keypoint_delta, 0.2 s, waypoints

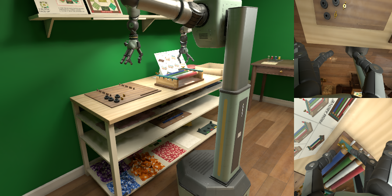R 363 335 1994, -1 100 0, 100 1 -4, 38, tips 0 -29 145, 23 103 129, 0 27 147, -23 103 129. L -90 204 1306, 0 100 0, 74 0 67, 50, tips 0 35 145, 23 -98 133, 0 -33 147, -23 -99 133. Base. Camera 503, -2 34 94, 100 5 0

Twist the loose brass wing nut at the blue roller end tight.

R507512488504500501495500501t500499500i500500500m500499500r500499501 L500500500500500500500500500t500500500i500496497m500499500r500496497 B500500500
